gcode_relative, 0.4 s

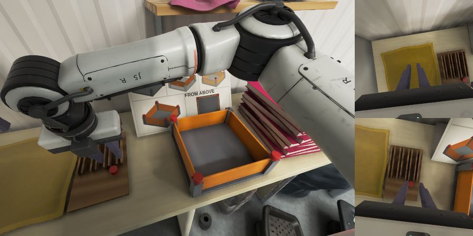R 419 101 92, 26 0 -97, 2 -100 1, 37. L 535 372 165, 25 1 -97, 2 -100 0, 20. Base. Head -15 42. Camera 151 -22 437, 72 -19 -67, -26 -97 0

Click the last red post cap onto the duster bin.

T1 G91 G1 X-2.2 Y5.9 Z-40.1
